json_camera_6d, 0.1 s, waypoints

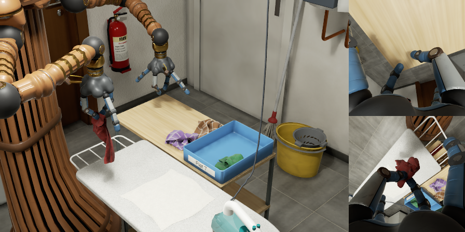R -287 -4 1861, 0 84 54, 75 -35 56, 0, tips 0 -12 175, 116 0 177, 1 8 172, -116 0 177. L -62 -135 2442, 2 85 52, -50 46 -74, 34, tips 0 27 179, 146 0 157, 0 -27 179, -146 0 158. Base. Camera 2124, -2 -86 -52
{"right": {"position": [-0.287, -0.004, 1.861], "rotation": [-0.659, -0.407, 0.632, 0.752, -0.352, 0.557], "gripper": 0.000, "thumb": [0.000, -0.012, 0.175], "index": [0.116, 0.000, 0.177], "middle": [0.001, 0.008, 0.172], "ring": [-0.116, 0.000, 0.177]}, "left": {"position": [-0.062, -0.135, 2.442], "rotation": [0.868, 0.242, -0.434, -0.496, 0.460, -0.736], "gripper": 0.034, "thumb": [0.000, 0.027, 0.179], "index": [0.146, 0.000, 0.157], "middle": [0.000, -0.027, 0.179], "ring": [-0.146, 0.000, 0.158]}, "base": [0.000, 0.000, 0.000]}

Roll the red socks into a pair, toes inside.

{"right": {"position": [-0.287, -0.004, 1.862], "rotation": [-0.660, -0.406, 0.631, 0.751, -0.352, 0.559], "gripper": 0.000, "thumb": [0.000, 0.004, 0.165], "index": [0.116, 0.000, 0.177], "middle": [0.000, -0.012, 0.158], "ring": [-0.116, 0.000, 0.177]}, "left": {"position": [-0.062, -0.135, 2.442], "rotation": [0.871, 0.237, -0.431, -0.491, 0.470, -0.733], "gripper": 0.034, "thumb": [0.000, 0.027, 0.179], "index": [0.146, 0.000, 0.157], "middle": [0.000, -0.027, 0.179], "ring": [-0.146, 0.000, 0.157]}, "base": [0.000, 0.000, -0.001]}
